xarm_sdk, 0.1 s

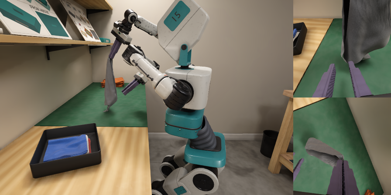R 526 3 376, 53 0 -85, 82 -24 51, 2. L 444 -8 150, 58 52 -63, 67 -74 0, 32. Base. Camera -77 876 443, 36 -88 -31, -92 -39 2
right.set_servo_cartesian([525.7, 2.6, 376.3, 148.7, -7.4, 78.4])
right.set_gripper_position(14)
left.set_servo_cartesian([444.4, -8.3, 149.7, -179.6, -51.2, 41.9])
left.set_gripper_position(213)
base.move(0.0, 0.0, 0.0)

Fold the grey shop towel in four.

right.set_servo_cartesian([525.7, 2.6, 376.4, 148.7, -7.5, 78.4])
right.set_gripper_position(0)
left.set_servo_cartesian([455.6, -4.3, 144.2, -179.5, -51.6, 43.3])
left.set_gripper_position(193)
